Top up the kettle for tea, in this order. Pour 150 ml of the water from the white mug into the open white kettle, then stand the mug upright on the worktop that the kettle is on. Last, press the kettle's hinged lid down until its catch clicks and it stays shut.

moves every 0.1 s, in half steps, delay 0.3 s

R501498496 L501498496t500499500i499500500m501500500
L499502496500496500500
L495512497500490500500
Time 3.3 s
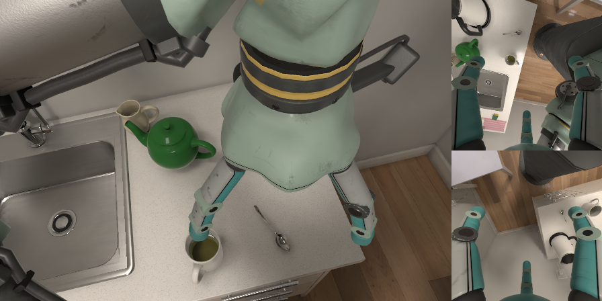C559 R583578278500600500416500554142t500418647i571541647m429541647e633547237 L504568286500600500584500446142t500582647i571459647m429459647e439530268

L486528502500476500500t500497501i497502501m503502501
L480546509500462500500t500492503i490506504m510506504
L472568517500446500500t500497501i498502501m502502501
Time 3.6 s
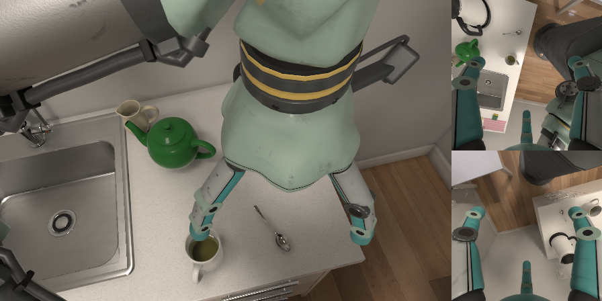C559 R583578278500600500416500554142t500418647i571541647m429541647e633547237 L504569286500600500585500447142t500581647i570459647m430459647e439531268

L468588525500432500500t500490503i486509504m514509504
L466604532499420498500t500501498i502499498m498499498
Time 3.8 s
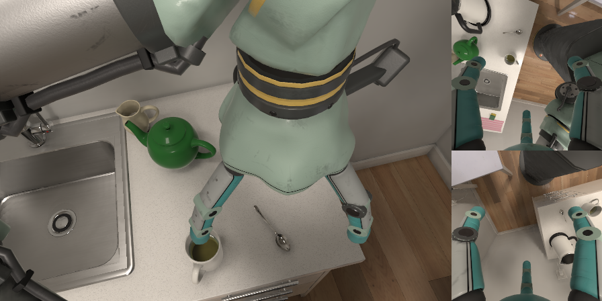C559 R583578277500600500416500554142t500418647i571541647m429541647e633547237 L503572286500600500588500453142t500579647i569460647m431460647e437533269

L470614539499412496500t500500498i501499497m499499497e458590547
L474616544496410493500t500502497e459604551
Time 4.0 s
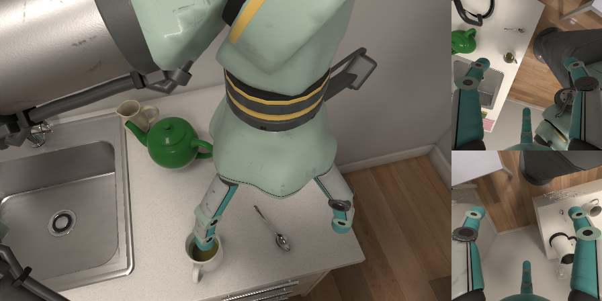C559 R583578277500600500416500555142t500418647i571541647m429541647e633547237 L500578288500600500595500468134t500576649i565463649m435463649e434538271

L479618546493408492500t500497499i499500498m501500498e462614552
L479618546491408490500t500495499i497502499m503502499e464626545
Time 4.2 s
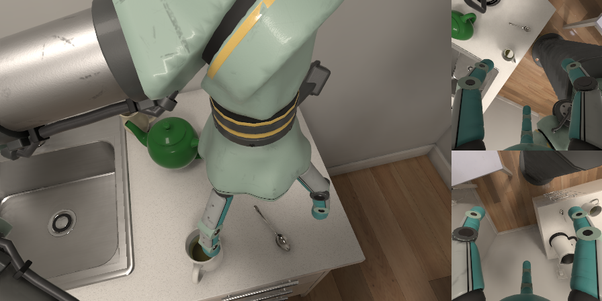C559 R583578278500600500416500555142t500418647i571541647m429541647e633547237 L497587291501600500600499492127t500573648i561465649m439465649e430545274

L476618543491408490500t500494500i496502500m504502500e465648541
L477600534491422492500i496503500m504503500e473650536
